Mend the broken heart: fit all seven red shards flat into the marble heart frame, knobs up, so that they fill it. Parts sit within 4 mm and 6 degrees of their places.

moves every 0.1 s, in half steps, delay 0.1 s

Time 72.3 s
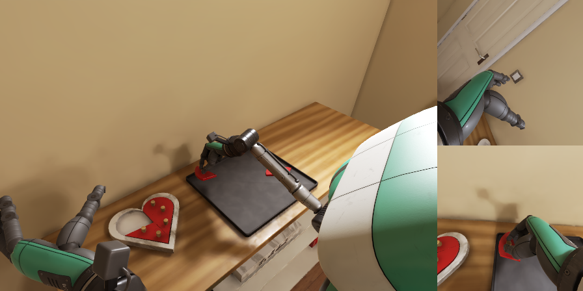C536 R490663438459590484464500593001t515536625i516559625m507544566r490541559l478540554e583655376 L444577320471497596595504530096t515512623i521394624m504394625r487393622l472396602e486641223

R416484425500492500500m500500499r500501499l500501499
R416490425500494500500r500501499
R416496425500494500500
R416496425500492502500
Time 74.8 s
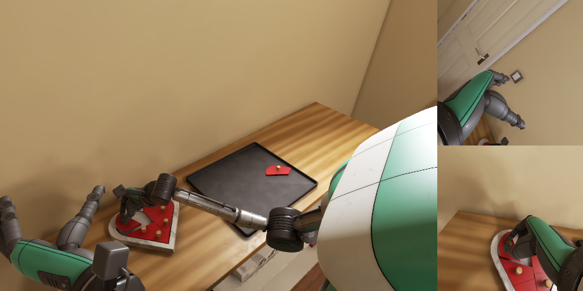C536 R436672390460590480454500589001t515536624i516559625m507544565r490542558l478541553e548653367 L443577320471497596595504529096t515512623i521394624m504394625r487393622l472396602e486641223

R500514498
R500512498
R499510496t502507498m500500499
R497508495
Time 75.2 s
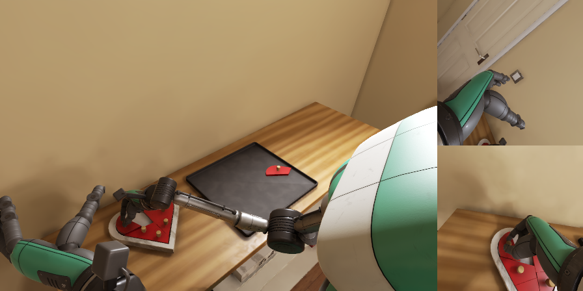C536 R436674389460590480454500589001t515536624i516559625m507544565r490542558l478541553e548653367 L443577320471497596595504529096t515512623i521394624m504394625r487393622l472396602e486641223

hold
R500502498
hold
hold
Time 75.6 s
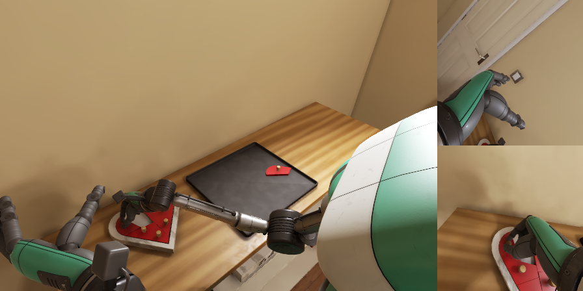C536 R435675389461590480454500589001t516536624i516559625m507545564r490542558l478541553e548654366 L443577320471497596595504529096t515512623i521394624m504394625r487393622l472396602e486641223

hold
R500500500t500504499i500497499
R500502500t501500500i500499500
R500500500t500499500i500501500
R500498500t500498500i500502500
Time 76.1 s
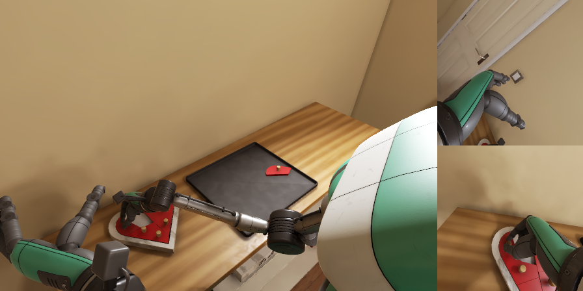C536 R435676389460590480454500589002t516536625i516560626m507545564r490542558l478541553e548654366 L443577320471497596595504529096t515512623i521394624m504394625r487393622l472396602e486641223

R500496500t500498500i500502500
R500494500t500497500i500503500
Rt500492500i500507500m500500502r500499502l500500502
Ri499505500m500500504r500498503l500500503
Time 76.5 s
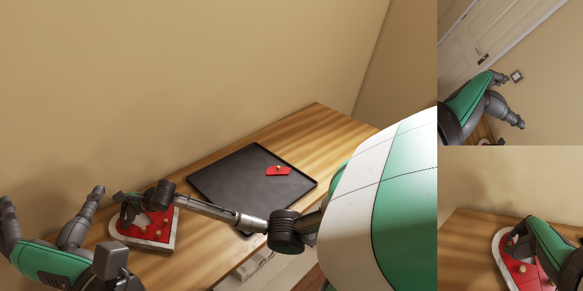C536 R435675389461590480454500589005t516534625i516562626m507544564r490542558l478541553e548654366 L443577320471497596595504529096t515512623i521394624m504394625r487393622l472396602e486641223

Rt499495500r500497504l501498505
Rm499501504r500498504l500499503
Rm499501504r500500502
R500492500m500500502r500500502l500500502
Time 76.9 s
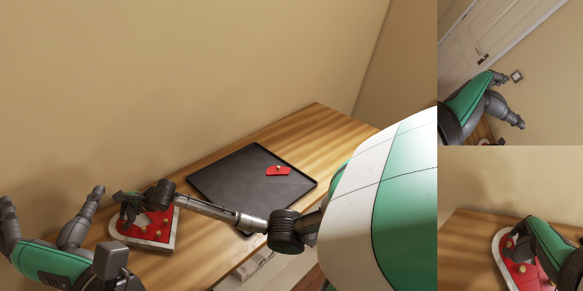C536 R435675389460590480454500589014t515527625i515567626m507545568r490539562l478540557e548654366 L443577320471497596595504529096t515512623i521394624m504394625r487393622l472396602e486641223

R500478500m500500502r500500502
R507460503m500500502r500500502
R520444512
R544444525r500501501l501499501
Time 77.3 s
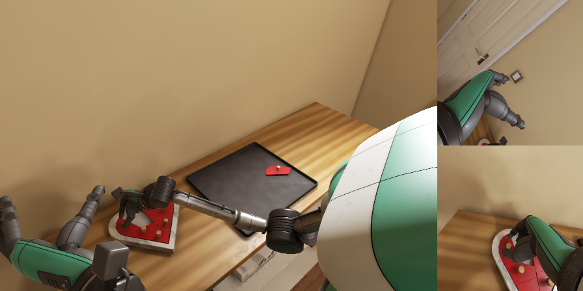C536 R436670389460590480454500589015t515526625i515567626m506545572r490539565l478540559e548653367 L443577320471497596595504529096t515512623i521394624m504394625r487393622l472396602e486641223

R572456540m500499501r500501501
R594474552
R601484557m500499501e583510536
R601490557m500500501
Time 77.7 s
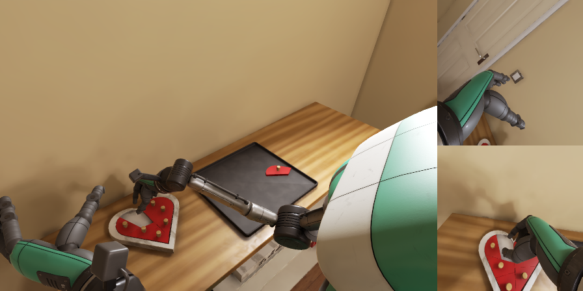C536 R451662397460590480454499589014t515526625i515567626m506544573r490540566l479539560e560655373 L443577320471497596596504529096t515512623i521394624m504394625r487393622l472396602e486641223

R601496557m500500501
R601500557
R601500557500498498500
R601500557
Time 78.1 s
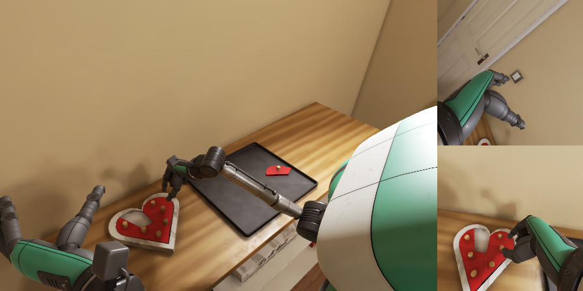C536 R471661408460590480454499589014t515526625i515567626m506544574r490540566l479539560e578656376 L443577320471497596596504529096t515512623i521394624m504394625r487393622l472396602e486641223

R601500557
R601500557
R602500556
R602500556
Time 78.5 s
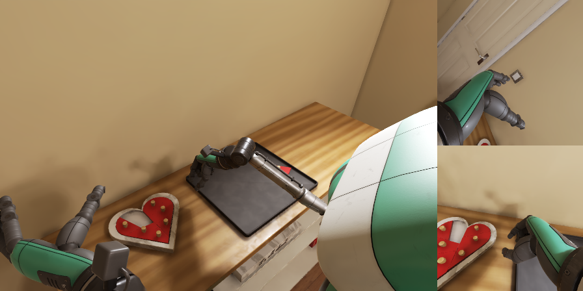C536 R489661418461590480453500588014t515526625i515567626m506544574r490540566l479539560e590654376 L443577320471497596596504529096t515512623i521394624m504394625r487393622l472396602e486641223

R600502555
R599502557500498498500
R601502557
R601500557
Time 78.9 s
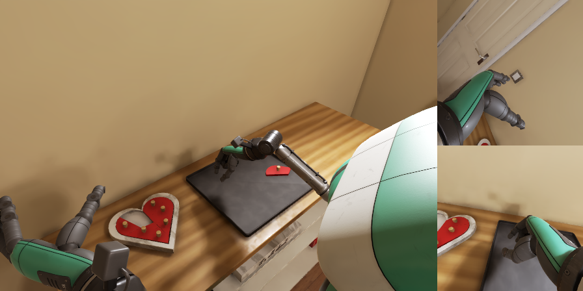C536 R511661431461590480452499588014t515526625i515567626m506544574r490540566l479539560e606652372 L443577320471497596596504529096t515512623i521394624m504394625r487393622l472396602e486641223

R602500556
R602500556
R602502556
R599504557
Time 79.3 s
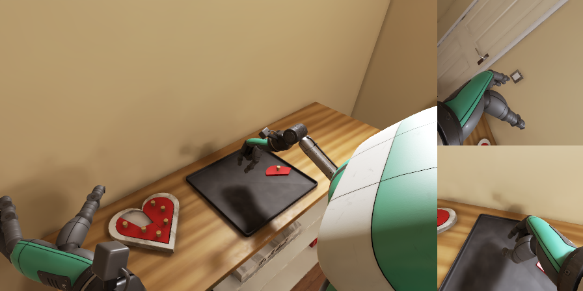C536 R529661440461590480452499588014t515526625i515567626m506544574r490540566l479539560e611650370 L443577320471497596596504529096t515512623i521394624m504394625r487393622l472396602e486641223

R599506557500498498500
R600512555
R600518555
R585528546
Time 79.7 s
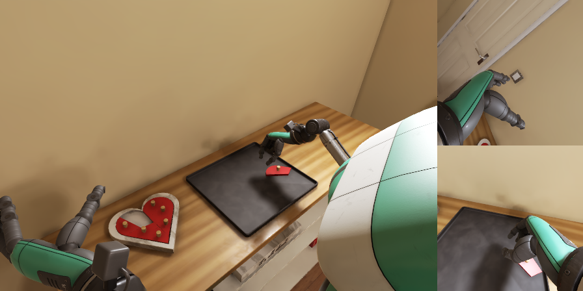C536 R549662452462590479451500587014t515526625i515567626m506544574r490540566l479539560e616647370 L443577320471497596596504529096t515512623i521394624m504394625r487393622l472396602e486641223

R561536534
R533536518
R515526509
R502516502
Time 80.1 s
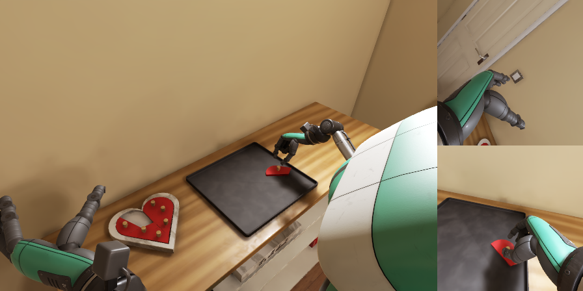C536 R563669459462590479451500587014t515526625i515567626m506544574r490540566l479539560e617646370 L444577320471497596595504529096t515512623i521394624m504394625r487393622l472396602e486641223

hold
R500504498
hold
R500500500
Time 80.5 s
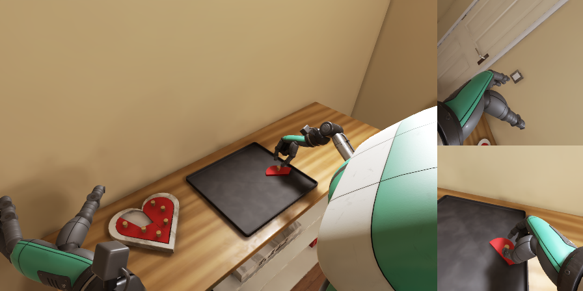C536 R563670459462590479451500587014t515526625i515567626m506544574r490540566l479539560e616646370 L443577320471497596595504529096t515512623i521394624m504394625r487393622l472396602e486641223

hold
hold
R500506500
R500514500
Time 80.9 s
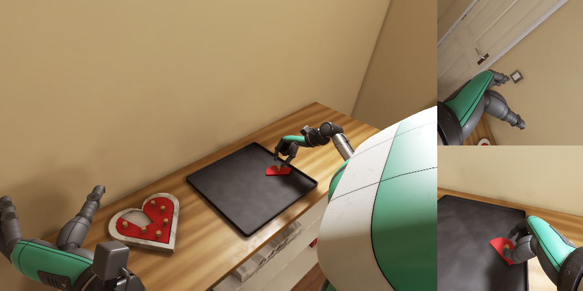C536 R563671459462590479451500587014t515526625i515567626m506544574r490540566l479539560e616647370 L443577320471497596595504529096t515512623i521394624m504394625r487393622l472396602e486641223

R500522500
R500524500t500504500i500496500
R500522500t500506500i500494500
R500516500t500506500i500494500
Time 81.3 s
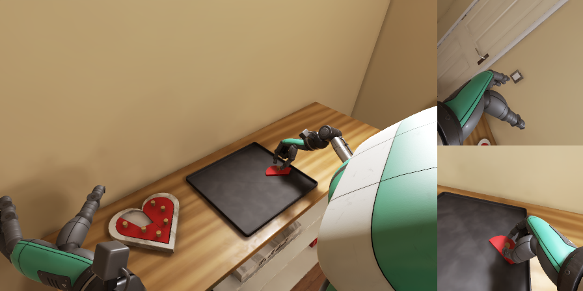C536 R563675459462590479451500587010t515529625i515564626m506544574r490540566l479539560e616647369 L443577320471497596595504529096t515512623i521394624m504394625r487393622l472396602e486641223

R500508500t500506500i501493500
R500504500t500505500i501494500
Rt500505500i501493500
Rt500503499i500496499
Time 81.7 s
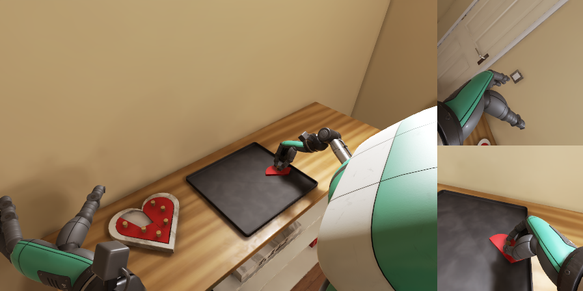C536 R563677459462590479451500587002t515534625i516559627m506544574r490540566l479539560e615648369 L443577320471497596595504529096t515512623i521394624m504394625r487393622l472396602e486641223

Rt500507497i501492497m500500498r500500498l500500498
Rt501508497m500500497r500500497
Rt501510497i502490497m500500497l501500497
R502494500m500500497r500500497
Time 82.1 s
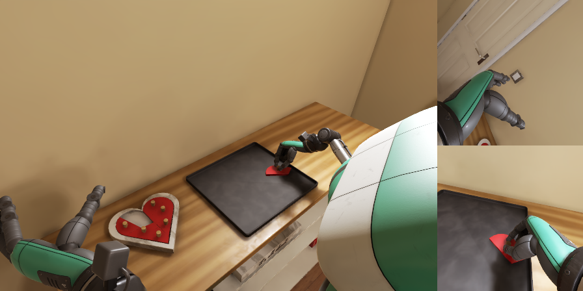C536 R563677459462590479451500587002t515534624i516558626m506544571r490540563l479539558e615648369 L443577320471497596595504529096t515512623i521394624m504394625r487393622l472396602e486641223

R502488500m500500497r500500497l501500497
R498472500
R494454497500502500500i501491497m500500497r500500497l500500498
R476440487500504500500
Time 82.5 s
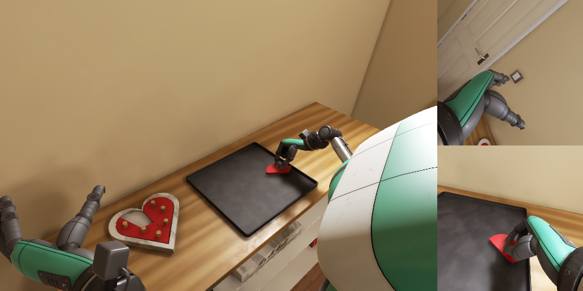C536 R562672459462590479452500588001t515535624i516558626m506544568r491540560l479539555e616647370 L443577320471497596595504529096t515512623i521394624m504394625r487393622l472396602e486641223

R448438472500508500500m500500497r500501498l500501498
R421448457500512500500
R404464448500514500500
R396480444500514502500m500500499r499501499l500501499
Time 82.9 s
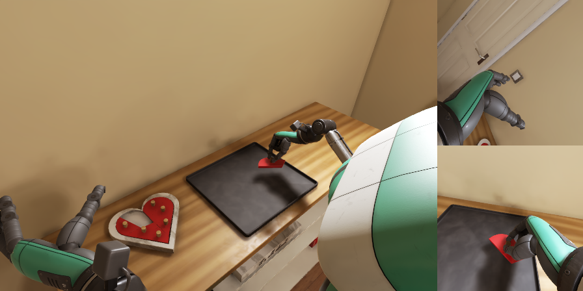C536 R551662453461590482457500590001t515535624i516557626m507544566r491541558l479540553e616647369 L444577320471497596595504530096t515512623i521394624m504394625r487393622l472396602e486641223

R392488445500512502500
R393494443498512502500
R393496443498512500500
R393498443500514500500
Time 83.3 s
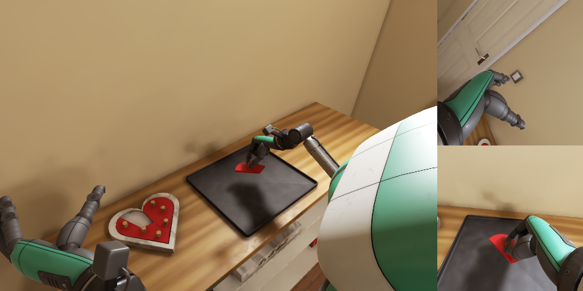C536 R530660442459590485466500594001t515535624i516557626m507544565r490541558l479541552e611651368 L443577320471497596595504530096t515512623i521394624m504394625r487393622l472396602e486641223

R393498443500514502500
R395498444500514502500
R395498444500512500500
R395498444500512500500
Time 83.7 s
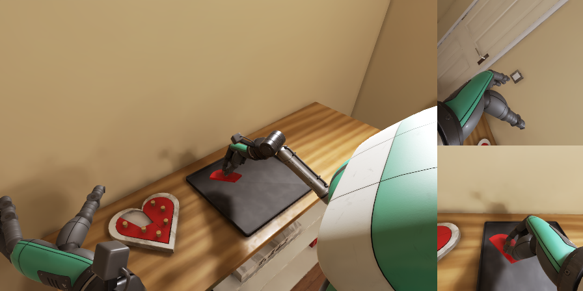C536 R509660432458590489475500597001t515535624i516557626m507544565r490541558l479541552e602654371 L443577320471497596595504530096t515512623i521394624m504394625r487393622l472396602e486641223

R393498443500514500500
R393500443500514500500
R393500443500512500500
R395498444500512502500e404502501
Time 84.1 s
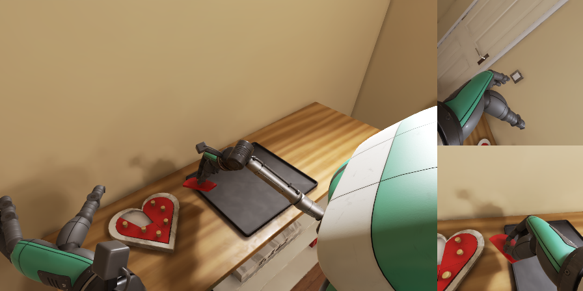C536 R484661419458590494485500599001t515535624i516557626m507544565r490541558l479541552e581657374 L443577320471497596595504530096t515512623i521394624m504394625r487393622l472396602e486641223

R395498444500514502500e401498494
R395500442500514500500
R393502441500512500500
R393506441500512500500
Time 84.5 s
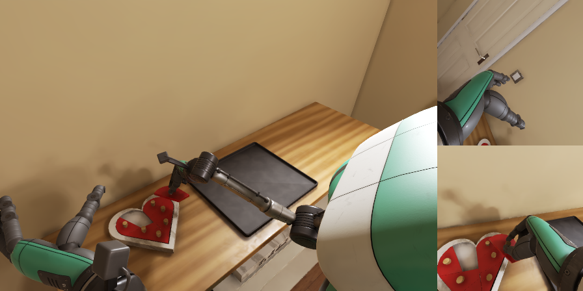C536 R463661408457590498495500600001t515535624i516557626m507544565r490541558l479541552e560656371 L443577320471497596595504530096t515512623i521394624m504394625r487393622l472396602e486641223

R395512444500512502500e406478470
R408520450500512502500t502509498r500501500e425472488
R432532463500510500500e448476494
R461538479500508500500e471488493
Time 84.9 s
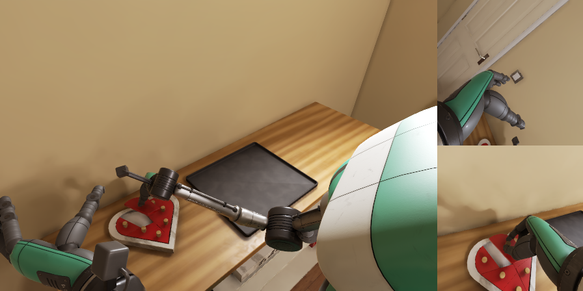C536 R446664400457590501502500600002t515534625i516557626m507544565r490542558l479541552e547652367 L443577320471497596595504530096t515512623i521394624m504394625r487393622l472396602e486641223

R483534491
R496524497
R502514500
R502508500
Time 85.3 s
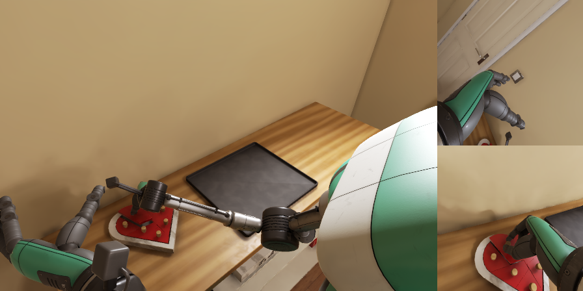C536 R442670398457590502505500600002t516534625i516557626m507544565r490542558l479541552e544651366 L443577320471497596595504529096t515512623i521394624m504394625r487393622l472396602e486641223

hold
hold
R502500500
hold
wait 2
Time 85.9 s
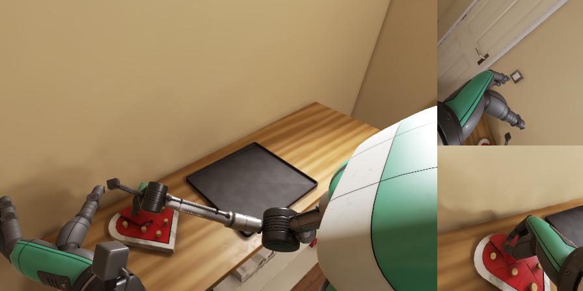C536 R442671398457590502505500600002t516534625i516557626m507544565r490542558l479541552e544652366 L443577320471497596595504529096t515512623i521394624m504394625r487393622l472396602e486641223

R500502500500496500500
R500504500500494500500
R500508500
R500512500500498500500
R500514498
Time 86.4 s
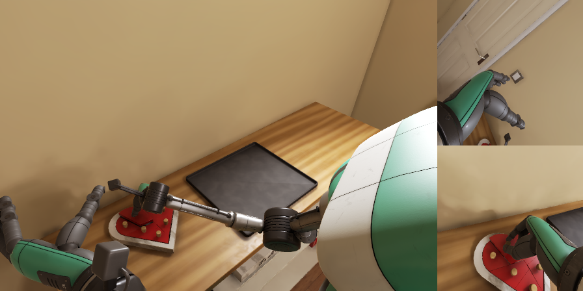C536 R442672398457590501502500600002t516534625i516557626m507544565r490542558l479541552e545652366 L443577320471497596595504529096t515512623i521394624m504394625r487393622l472396602e486641223

R500512498
R500510500
R502508500
R502506500
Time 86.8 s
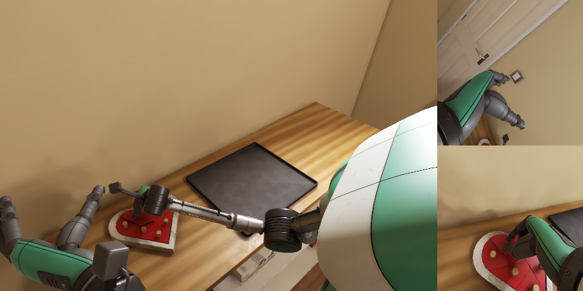C536 R442675398457590501502500600001t516535625i516558626m507544565r490542558l479541552e546652366 L443577320471497596595504529096t515512623i521394624m504394625r487393622l472396602e486641223

hold
R500502500
hold
hold
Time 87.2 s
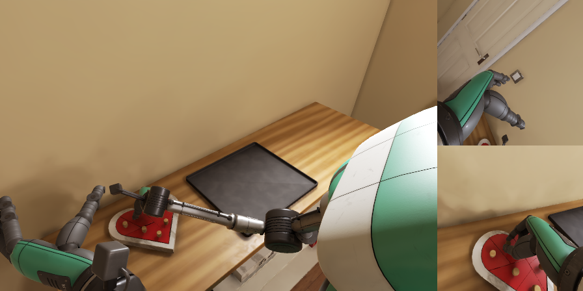C536 R442675398457590501502500600001t516535625i516558626m507544565r490542558l479541552e546653366 L443577320471497596595504529096t515512623i521394624m504394625r487393622l472396602e486641223

R500500498504498501500
R498502498508496501500
R498502498508498501500
hold
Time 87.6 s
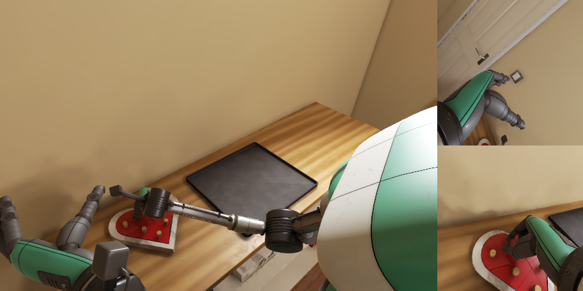C536 R442676398456590503500497600001t516535625i516558626m507544565r490542558l479541552e547653366 L443577320471497596595504529096t515512623i521394624m504394625r487393622l472396602e486641223

hold
R500500500
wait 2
R500502500t500506498i501492498
Rt500502499i500497499
Rt500499500i500501500
R500500500t500499500i500502500
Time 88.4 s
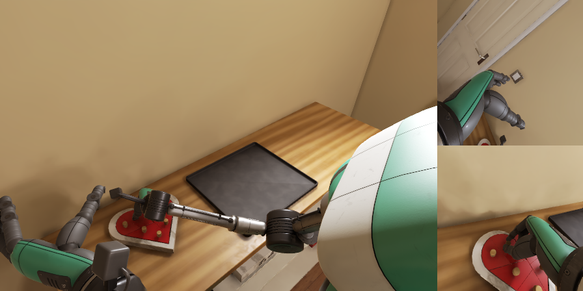C536 R442676398456590504500496600003t516534625i516559626m507544565r490542558l479541552e547653366 L443577320471497596595504529096t515512623i521394624m504394625r487393622l472396602e486641223

R500496500t500498500i500502500
R500494500t500498500i500502500
Rt500495500i499506500m500500502r500500501l500500501
Rt499493500i499508500m500501503r500500503l500500503
Ri499506499m500500504r500500504l500499503
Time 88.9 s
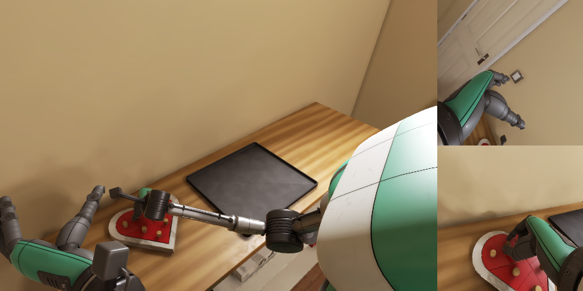C536 R442675398456590504500496600007t516531625i516562626m507544565r490542558l478541552e547653366 L443577320471497596595504529096t515512623i521394624m504394625r487393622l472396602e486641223

Rm500500504r500500504l500499503
Rt500499500r500500502
R500490500m500500502r500500502l500500502
R500478500m500500502r500500502
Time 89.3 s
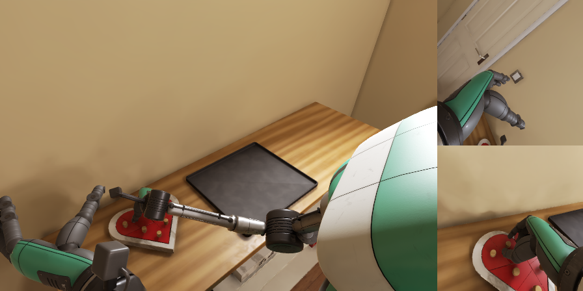C536 R442675398456590504500496600015t515526625i515568625m507544570r490542562l478540556e546653366 L443577320471497596595504529096t515512623i521394624m504394625r487393622l472396602e486641223

R502464500500496500500l500500502
R504458501500488500500m499500502
R511456506500478500500t500495500i500505500r500499501l501500501
R522460510500470500500t500490500i500510500m500500502
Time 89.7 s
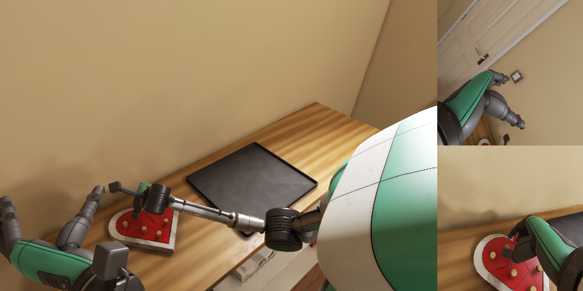C536 R442668398456590502495496600016t515526625i515568625m506544572r490542564l478540558e547652368 L443577320471497596595504529096t515512623i521394624m504394625r487393622l472396602e486641223

R536464513500466500500t500485500i500515500r500499501e551502542
R550466513500464500500t500487500i500513500r500499501l500499501
R564468516500464500500
R578470521500464500500
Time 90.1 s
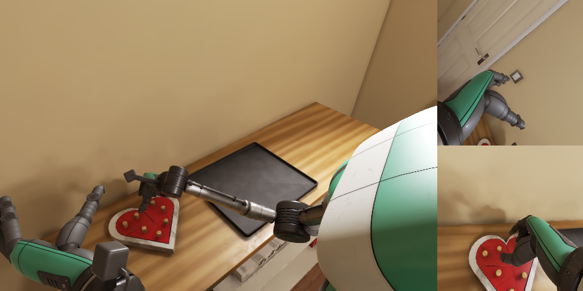C536 R450661400457590492472496596038t515511625i515584625m507544574r490540565l479539559e559653376 L443577320471497596596504529096t515512623i521394624m504394625r487393622l472396602e486641223

R589474523500466500500
R597476524500468500500
R599480525500470500500
R599482525500472500500
